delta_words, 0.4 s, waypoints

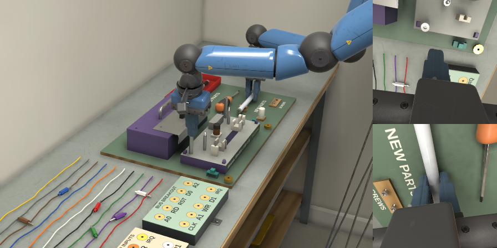R 253 839 1903, 0 100 0, -91 0 42, 16. L 34 731 1416, 8 98 16, 91 0 -42, 0. Base. Camera 873, 1 45 89, 100 -2 0

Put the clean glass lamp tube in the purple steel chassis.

R up 2 tipaway 0 close 4 L right 0 B500500500
